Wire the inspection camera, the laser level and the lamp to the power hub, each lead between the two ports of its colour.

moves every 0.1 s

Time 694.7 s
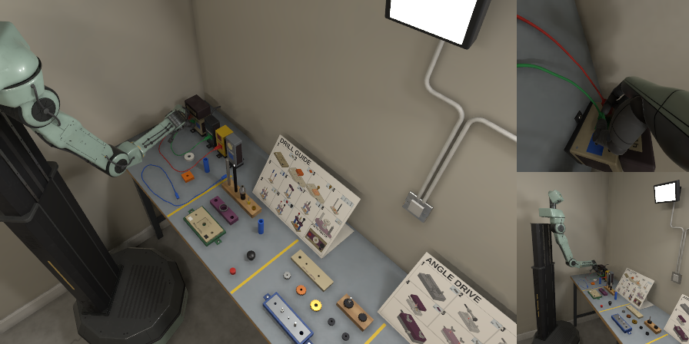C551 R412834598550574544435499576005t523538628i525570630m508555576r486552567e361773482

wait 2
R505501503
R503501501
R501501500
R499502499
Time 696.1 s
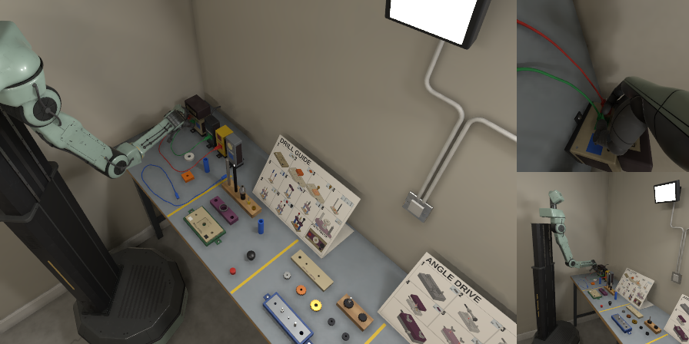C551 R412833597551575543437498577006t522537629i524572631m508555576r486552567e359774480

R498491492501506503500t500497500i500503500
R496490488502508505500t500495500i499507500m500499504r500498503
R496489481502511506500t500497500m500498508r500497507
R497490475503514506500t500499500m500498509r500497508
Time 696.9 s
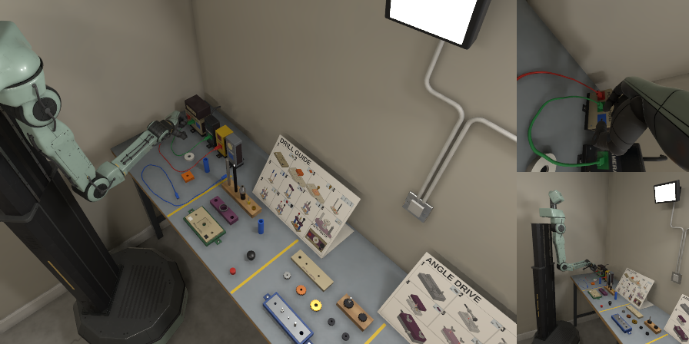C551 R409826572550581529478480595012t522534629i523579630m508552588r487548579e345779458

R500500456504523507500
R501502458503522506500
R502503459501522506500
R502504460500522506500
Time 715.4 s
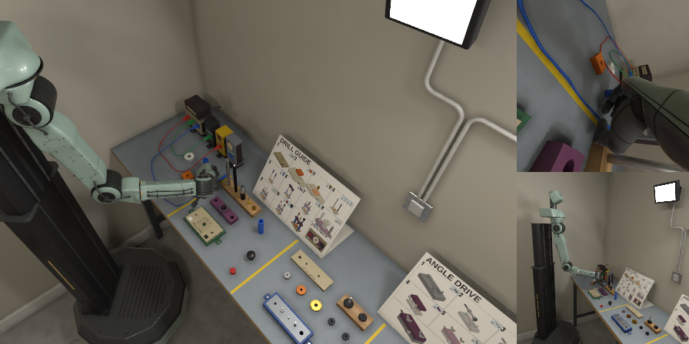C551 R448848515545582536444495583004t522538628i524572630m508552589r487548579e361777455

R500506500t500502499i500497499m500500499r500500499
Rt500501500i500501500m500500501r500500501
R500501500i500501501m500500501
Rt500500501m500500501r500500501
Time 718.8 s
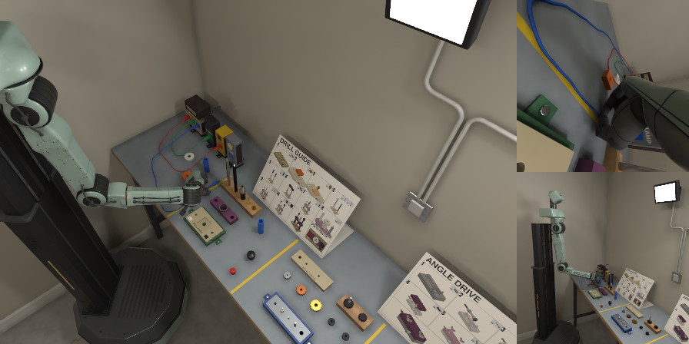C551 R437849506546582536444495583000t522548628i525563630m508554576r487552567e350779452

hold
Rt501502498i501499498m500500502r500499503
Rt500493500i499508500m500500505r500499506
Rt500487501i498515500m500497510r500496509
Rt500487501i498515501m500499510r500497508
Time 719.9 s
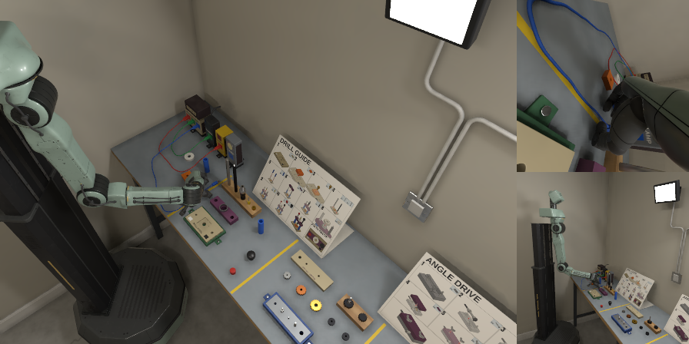C551 R437849506546582536444495583013t522533629i523579630m508552590r487548580e349779452

R500499500
R501497500t501500501
R501495500t500501500
R502492502
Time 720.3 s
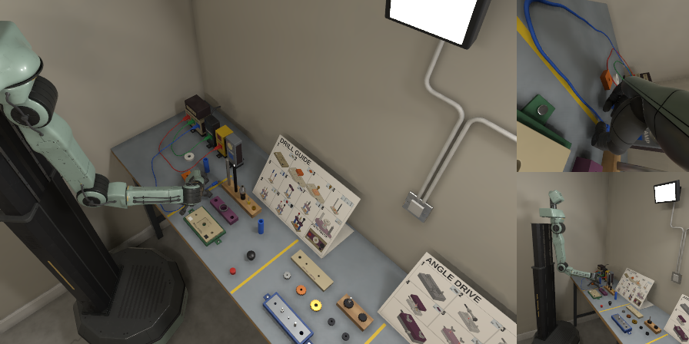C551 R437848506546582536444495583013t522533629i523579630m508552590r487548580e349779452

R507489505501499499500
R512487508503498498500
R516486510504498496500t500501500
R518487511503499495500
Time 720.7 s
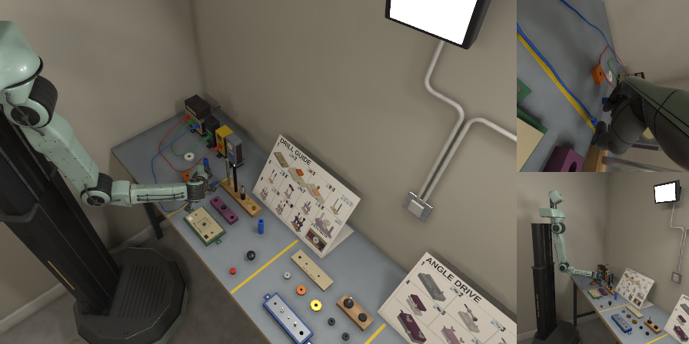C551 R443842510548578540442494581012t522534629i523579630m508552590r487548580e353779453

R515490511502499496500
R510495509502499497500
R507498505
hold
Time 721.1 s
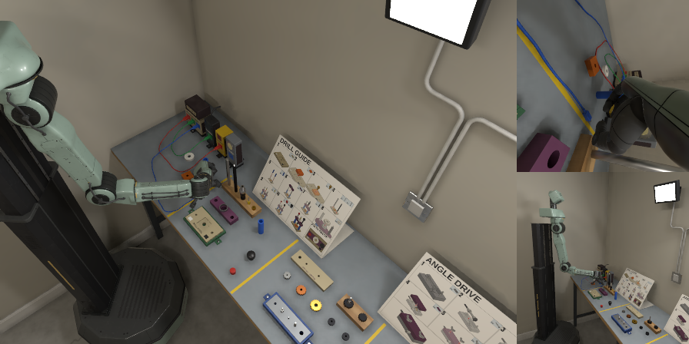C551 R448840513551575542441495581012t522534629i523579630m508552590r487548580e357778453

hold
R500500500
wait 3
R497506499501501498500
R494513498503502496500
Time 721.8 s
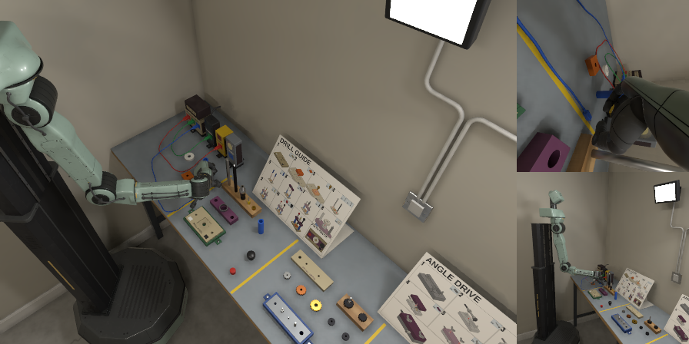C551 R447841513552575542442495581012t522534629i523579630m508552590r487548580e356778453

R494516498
R497514498501500498500
R499512499
R500511500
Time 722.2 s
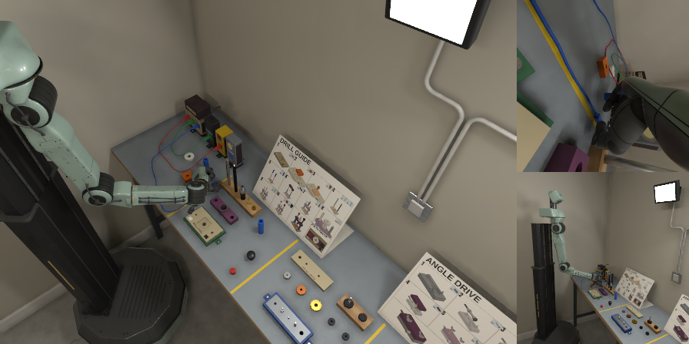C551 R446847513555572543442495581012t522534629i523579630m508552590r487548580e354779453

R501507500
R500504500
hold
hold
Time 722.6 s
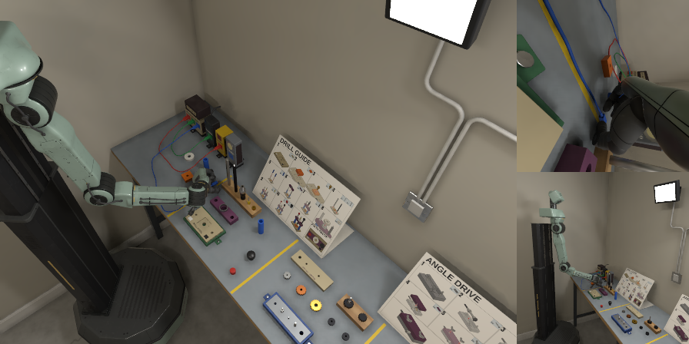C551 R446849513555572543442495581012t522534629i523579630m508552590r487548580e355779453

hold
R500501500t501500500
Rt501501500i500498500
Rt501504500i501495500
hold
Rt501504500i501495500
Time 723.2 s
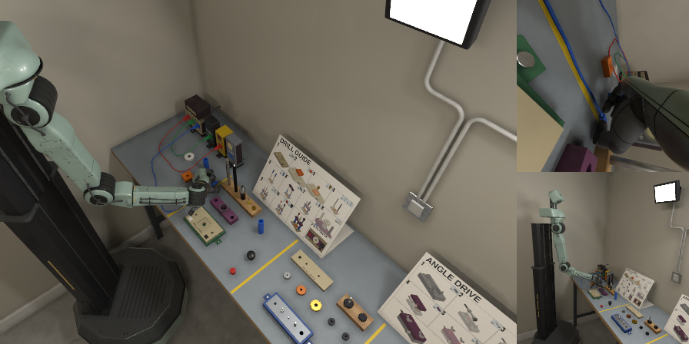C551 R446849513555572543442495581007t522537629i524575630m508552590r487548580e355779453

Ri500495500
Ri500495500
Rt500502500i500495500
Rt500502500i500495500
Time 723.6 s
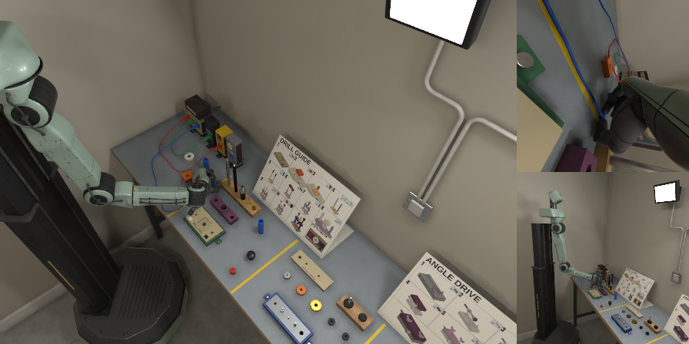C551 R446849513555572543442495581002t522539629i524570631m508552590r487548580e355779453

Rt500504500i500495500
Rt501503498i501497498
Rt502510495i502490494m500500497r500500497
Rt503517491i504484490m500499496r500500496
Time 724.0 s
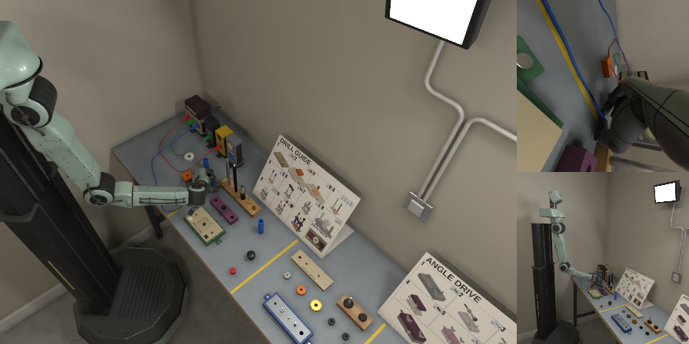C551 R446849513555572543442495581000t522541628i525568630m508552589r487548579e355779453

Rt503518490i504483489
R500501500t502519490i504481489m500500496r500500497
Rm500500496r500500497
Rm500500496r500500497
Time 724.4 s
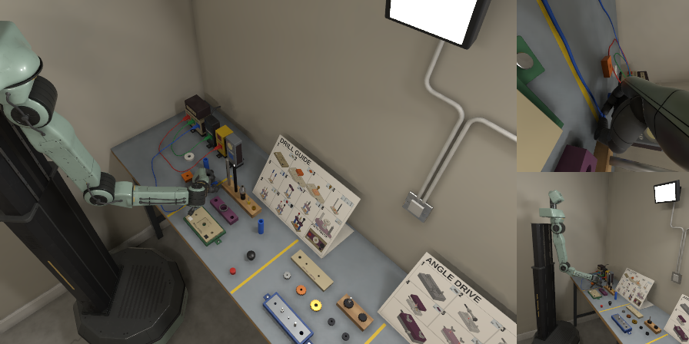C551 R446849513555572543442495581000t522542628i525568631m508552583r487548574e355779453

Rt503519490i504481488m500500496r500501497
Rm500500496r500501497
R500498500
R500494500m500501497r500501497
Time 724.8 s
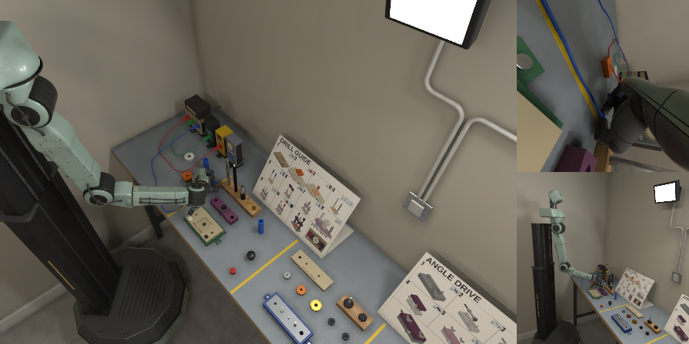C551 R445849513554572543442495581000t522542628i525568631m508552579r487549570e355779453

R500488500t503517491i504483489
R499482500499500500500t502513494i503486492m500501498r500501497
R498477501498499500500t502509496i502490494m500501498r500501498
R497472502498499501500i501491495m500501498r500502499
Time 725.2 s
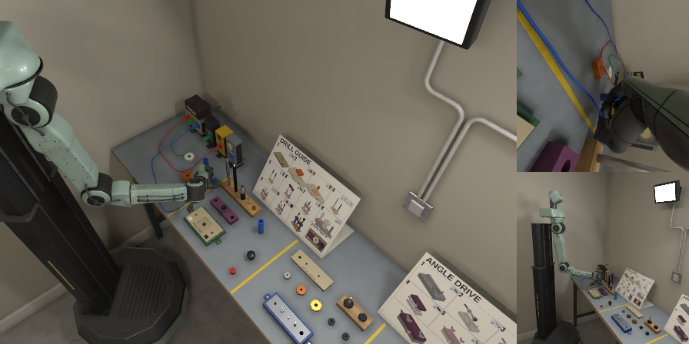C551 R445841513554573542442496581000t522542628i527567631m508553576r487551567e352779453

R498467505497499502500i500490494m500501499
R499463509496498502500t502512495i502488493
R504463518495497501500t502514494i503486492m500500501
R510467528493496500500t502516492i503485490
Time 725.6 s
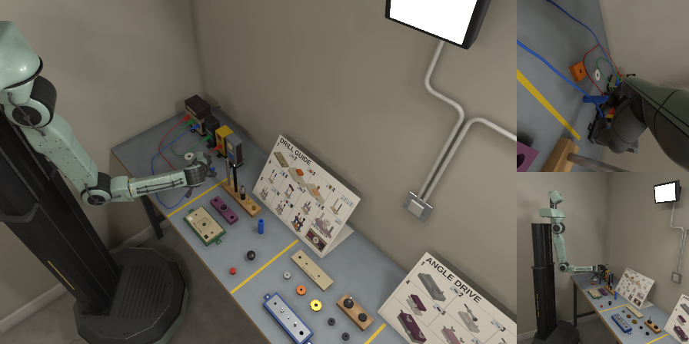C551 R445826517552576539440500580000t522542628i525567631m508554575r487552567e353779454

R515483533492496498500t502515493i503485491
R518500533493496495500t502515492i502485490
R517510526494497495500t503517491i504483489
R514513519495498495500t503519489i504481487
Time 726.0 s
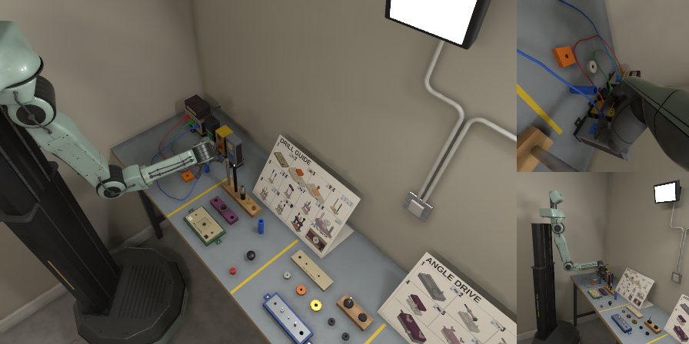C551 R452824530554578533436512576000t522542628i526567631m508554576r487552567e364776460

R510511513497498496500t503519490
R506507508t504520489i504480487
R504503504
R502502502500500500500t504518491i504482489
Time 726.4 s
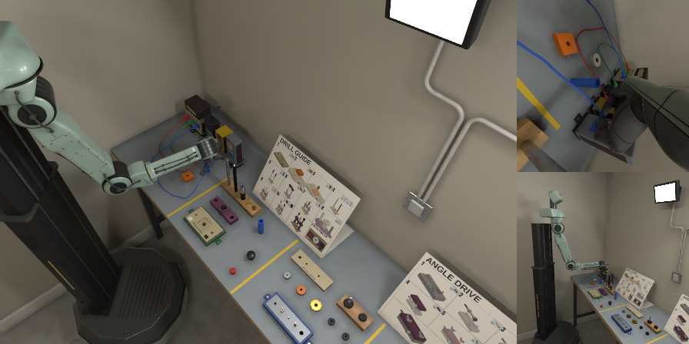C551 R456827535556577532435517574000t522542628i525567631m508554576r487552567e368775463

R501501501t503514493i503485491m500500499
Rt502510496i502489494m500501498r500500499
Rt502509496i502490494m500500499
hold
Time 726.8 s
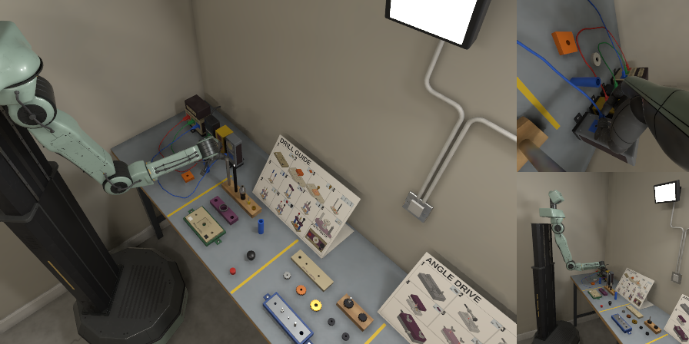C551 R456827535556577531435517574000t522542628i524567631m508554574r487552566e368775463

Rm500500501r500500501
hold
hold
R502505501
R503510503500501500500
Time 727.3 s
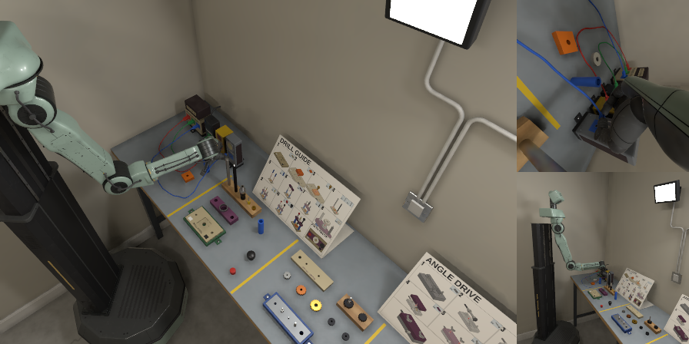C551 R456828535556577531435517574000t522542628i524567631m508555575r487552567e368775463

R504512504
R503512503500501499500
R502510502
R501509501500501500500
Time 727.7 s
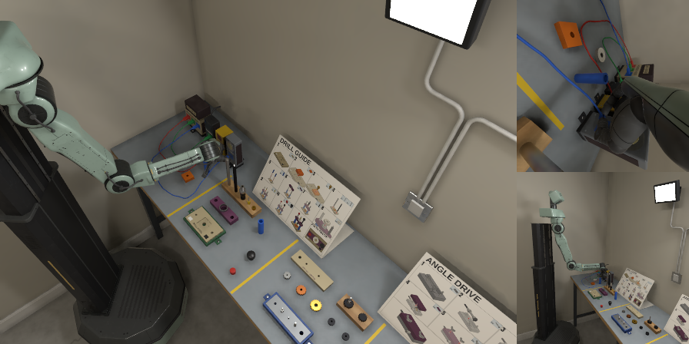C551 R458833536557576531436517575000t522542629i524567631m508555575r487552567e370775464

R501507501
R501504501
R502502501
R502500502
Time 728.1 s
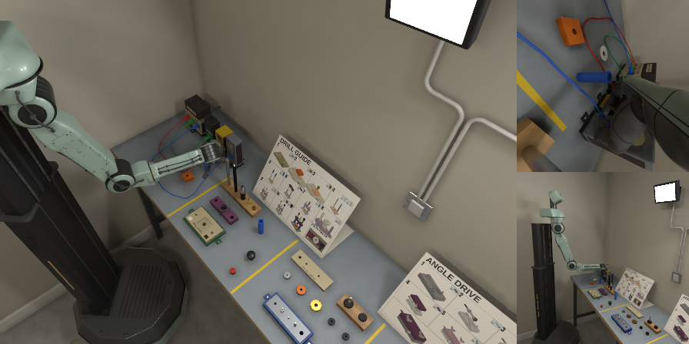C551 R458835537557577530437517575000t522542628i525567631m508555575r487552567e370774464

R502500502
R503500502
R503500502
R502500502
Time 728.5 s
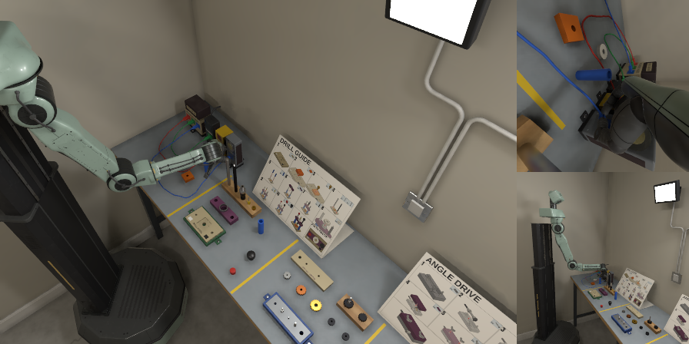C551 R459835538557577530437517575000t522542628i525567631m508555575r487552567e372774465

R502500502t502512495i502488493
R503500502t502514494i503486492
Rt502516493i503485491
Rt503518492i504483490
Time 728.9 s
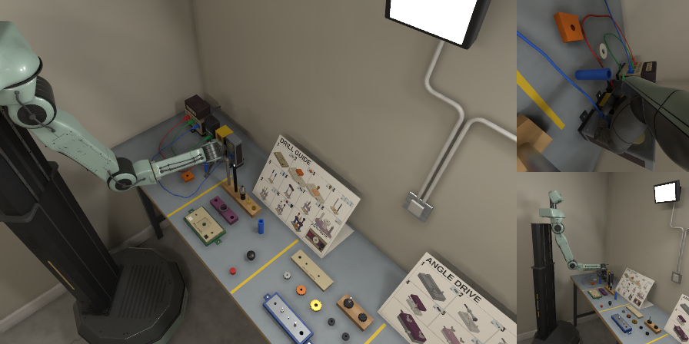C551 R460835538557577530437517575000t522542628i525567631m508555575r487552567e372774465

Rt503520490i504481488
Ri504480487
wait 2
R503500502
hold
R504500503
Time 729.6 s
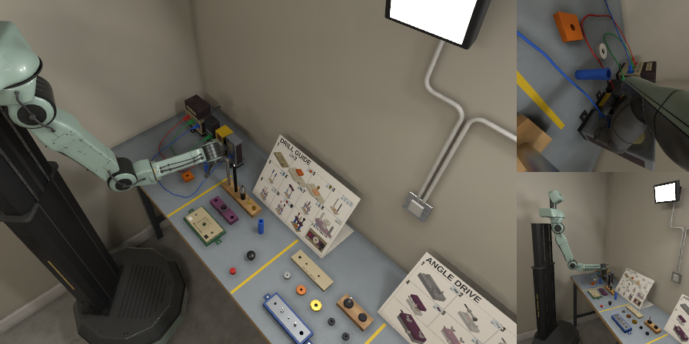C551 R460835538557577530437517575000t522542629i525567631m508555575r487552567e372774465

hold
hold
R505500503500500499500
R507500504501500499500
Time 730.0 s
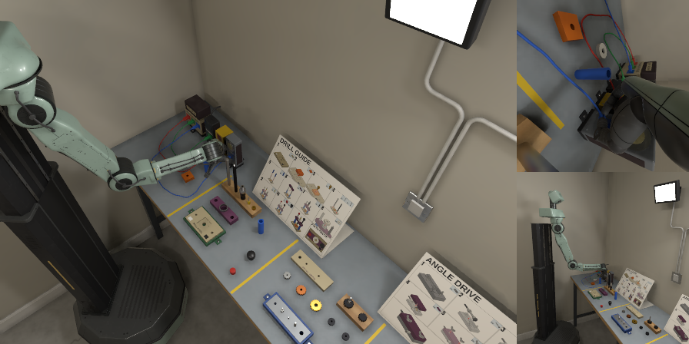C551 R460835538557576530436517575000t523542629i525567631m508555575r487552567e372773465

R508500506502500498500
R510500507
R510500507
R509500505500500499500
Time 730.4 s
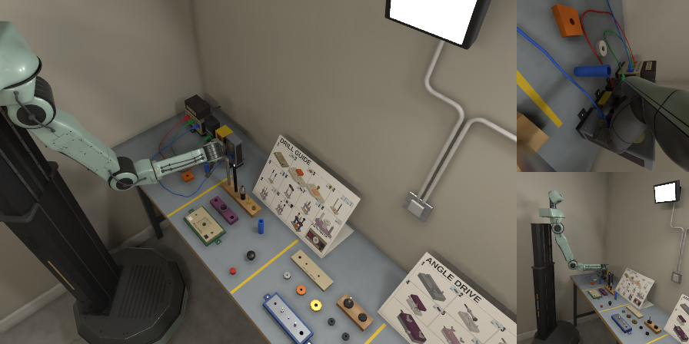C551 R461835539558575532437517575000t524541629i525567631m508555575r487552567e373773466

R509500506t501521489i504480488
hold
hold
R507500503
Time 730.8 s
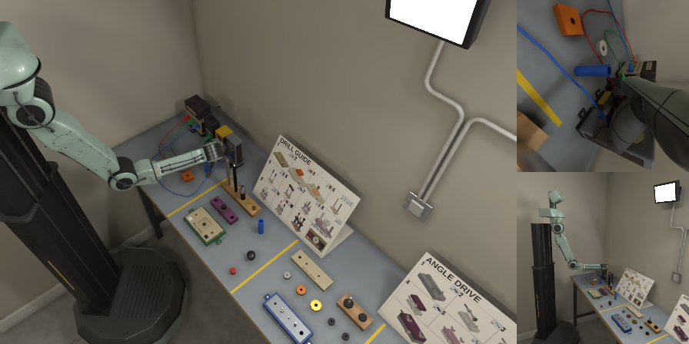C551 R461835539558575532436517575000t524541628i525567631m508555575r487552567e373773466

R504500501
R502500499
R500501498
R500501498
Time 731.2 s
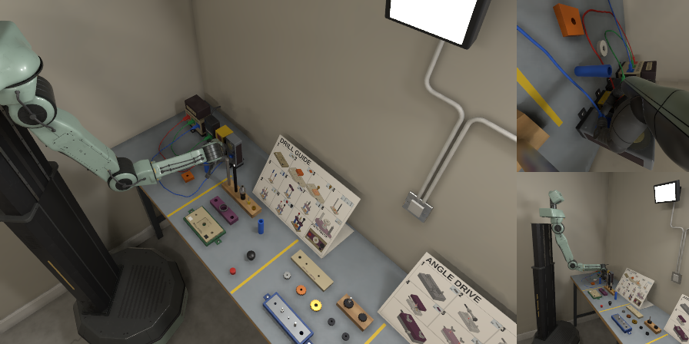C551 R461835539559574532437518575000t523542629i525568631m508555575r487552567e372774465

hold
R500500499
hold
Rt502515492i503484490
